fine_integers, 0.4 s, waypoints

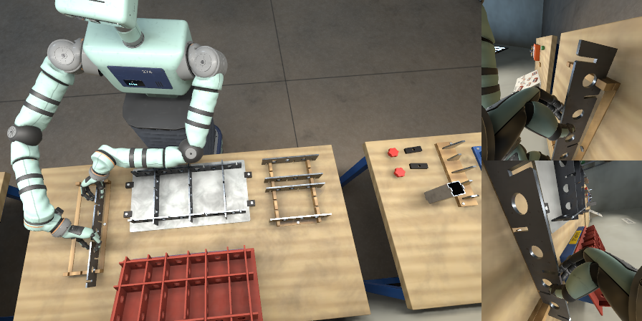R 656 -157 63, 57 9 -82, -15 99 0, 17, tips 12 25 104, 18 54 105, 3 54 105. L 475 -186 63, 57 8 -82, -15 99 0, 17, tips 12 -24 105, 17 -54 106, 3 -54 105. Base. Camera 682 376 1069, -36 -2 -93, -6 100 0
65598,-15693,6350,-1889,25216,612,1666,1215,2481,10411,1774,5427,10507,344,5386,10543,47538,-18596,6341,-1896,25235,570,1708,1229,-2437,10480,1744,-5388,10551,307,-5422,10530,0,0,0

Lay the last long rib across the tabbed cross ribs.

65681,-15780,6231,-1992,25284,663,996,1315,2881,10411,1774,5027,10507,344,4886,10543,47552,-18601,6356,-1839,25228,657,745,1229,-3037,10480,1744,-4788,10551,307,-4922,10530,39,-56,9
